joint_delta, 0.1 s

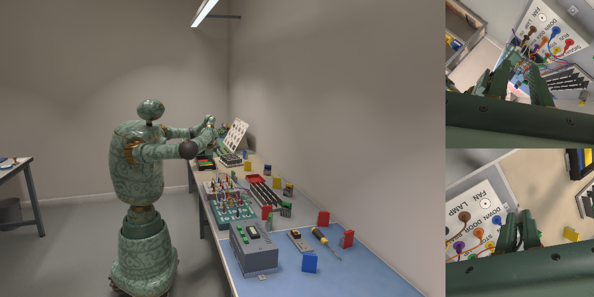R joints 111 23 -90 103 129 -75 96, 456 40 201, -5 48 -88, -4 88 48, 10. L joints 79 53 -46 117 139 -94 34, 448 130 256, 1 -71 -70, 83 40 -39, 27. Torso joints 250. Base. Camera 585 -1528 730, -3 96 -28, 100 3 -1

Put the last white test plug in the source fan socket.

R582411370546361457686490 L630532397468566378701500 B500500500
